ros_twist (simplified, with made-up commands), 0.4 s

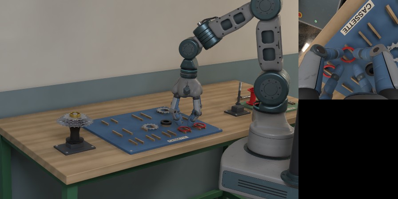R 395 -111 43, 0 0 -100, 92 -40 0, 33, tips 0 -26 157, 27 0 157, 0 26 157, -27 0 157. Base. Camera -258 1447 605, 44 -85 -28, -88 -47 5

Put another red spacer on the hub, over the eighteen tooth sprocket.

twist: {linear: {x: -0.001, y: 0.000, z: -0.035}, angular: {x: 0.00, y: 0.00, z: 0.00}}
gripper: {position: 0.034}
thumb: {thumb_x: 0.000, thumb_y: 0.000, thumb_z: 0.000}
index: {index_x: 0.000, index_y: 0.000, index_z: 0.000}
middle: {middle_x: 0.000, middle_y: 0.000, middle_z: 0.000}
ring: {ring_x: 0.000, ring_y: 0.000, ring_z: 0.000}
cmd_vel: {linear: {x: 0.000, y: 0.000}, angular: {z: 0.000}}
